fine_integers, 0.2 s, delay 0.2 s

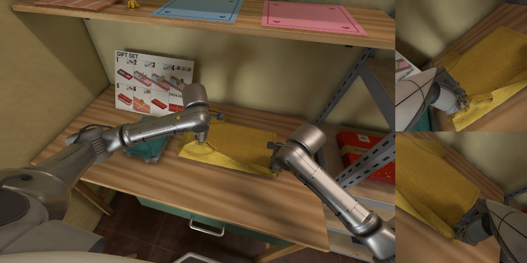R 554 -170 45, -32 0 -95, 95 0 -32, 0, tips 17 43 135, 26 54 136, 6 55 135, -11 51 132. L 578 132 100, -33 0 -95, -95 0 33, 0, tips 17 -44 134, 25 -57 136, 6 -54 135, -11 -51 132. Base. Head 16 49. Camera 131 21 671, 63 18 -75, 28 -96 0
55416,-17044,4491,-20419,-20460,3387,0,1721,4276,13468,2632,5375,13557,613,5531,13529,-1111,5110,13157,57765,13167,10022,20361,-20465,-3441,0,1742,-4387,13430,2511,-5661,13634,628,-5394,13458,-1106,-5132,13158,0,0,0,2796,8485

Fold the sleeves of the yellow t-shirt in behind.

56169,-17107,4154,-19877,-19913,4295,51,2159,7932,11626,1915,3378,12527,557,4487,12960,-1112,5104,13158,60647,13108,8624,19827,-19943,-4288,0,2206,-7889,11674,2006,-3412,12567,558,-4512,12964,-1107,-5177,13154,-15,11,4,2806,8485
